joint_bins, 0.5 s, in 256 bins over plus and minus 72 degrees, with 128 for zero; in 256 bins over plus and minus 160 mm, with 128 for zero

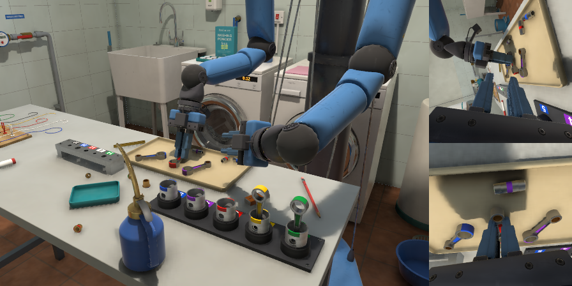R joints 4 -16 104 9 -65 -23, 419 -206 24, 40 12 -91, -28 96 0, 10. L joints -4 14 65 68 -98 -33, 448 -14 119, -26 -91 -33, 39 21 -90, 26. Torso joints 791. Base. Camera 1036 437 441, -70 -59 -40, -64 77 0

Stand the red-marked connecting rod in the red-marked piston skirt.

118 114 143 145 149 112 0 125 128 127 129 131 128 70 128 128 128 128
